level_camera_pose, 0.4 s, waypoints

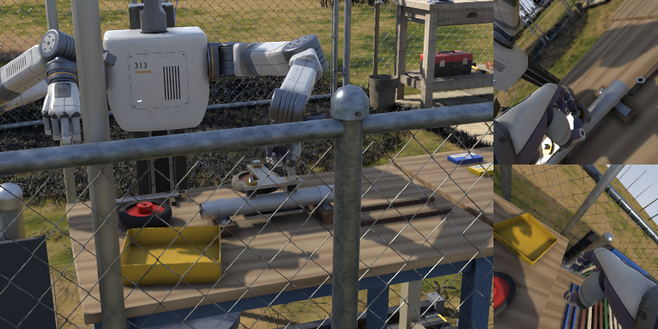R -378 429 1442, 0 100 0, 17 0 -99, 48, tips 15 15 124, 24 78 125, 6 79 125, -10 40 66, -21 39 60. L 89 549 1554, -1 100 0, 5 0 -100, 11, tips 17 -29 106, 18 -66 107, 6 -43 74, -10 -40 66, -22 -39 59. Base. Camera 651, -1 31 95, 100 2 0
R406607611500600500517500401048t500500500i500500500m500500500r500500500l500500500 L522637638499600500505500400011t500500500i500500500m500500500r500500500l500500500 B500500500

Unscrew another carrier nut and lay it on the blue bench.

R406607611500600500517500401049l501500500 L522637638500600500498500400011
